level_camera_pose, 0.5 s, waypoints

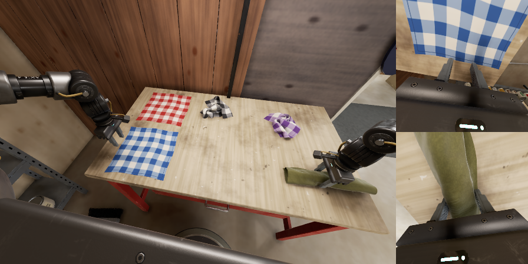R 516 608 255, 1 100 1, 18 -1 98, 58. L -369 560 417, 0 100 0, -18 0 -98, 41. Base. Camera 1449, 0 77 64, 100 0 0
R629652314501600501518499598058 L408640354500600500482500402041 B500500500

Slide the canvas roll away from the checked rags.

R629653314500600500518500598065
